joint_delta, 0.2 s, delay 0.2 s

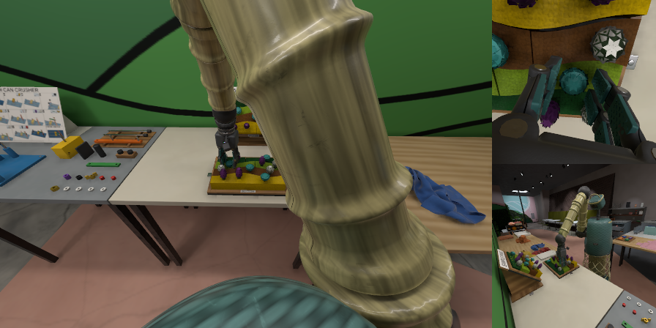R joints 151 -13 -11 117 27 -39 16, 648 -235 71, 0 0 -100, 66 75 0, 43. Torso joints 528. Base. Head -28 41. Camera 125 -40 535, 67 -35 -66, -47 -88 0

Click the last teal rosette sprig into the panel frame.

R545497486498481451504500 B500500500 E500500
